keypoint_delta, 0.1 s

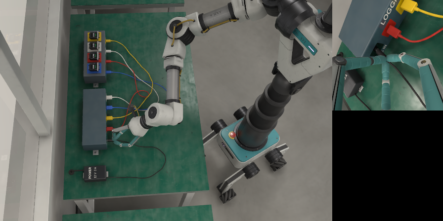R -126 1508 607, -61 79 -5, 79 61 7, 2, tips 0 -10 195, 6 0 200, -6 -1 200. Base. Camera 1544, 5 89 45, 100 -6 0

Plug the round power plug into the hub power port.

R488499502482486500513511502t500498501i478491492m521492492 B500500500
